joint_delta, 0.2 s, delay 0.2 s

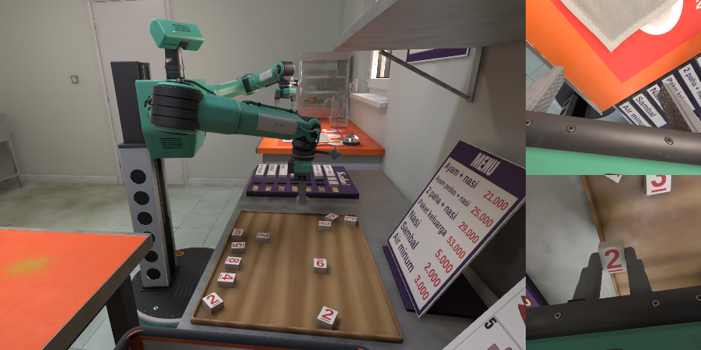R joints 111 71 -122 110 92 -78 49, 511 -424 76, -1 0 -100, -20 -98 1, 27. L joints 102 51 -84 111 -77 102 -84, 520 240 254, 0 0 -100, 56 -83 0, 110. Torso joints 565. Base. Camera 376 -1247 424, 2 95 -32, 100 -2 -2

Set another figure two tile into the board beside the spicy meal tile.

R466349525474530541598473 L501500501500501500500500 B500500500
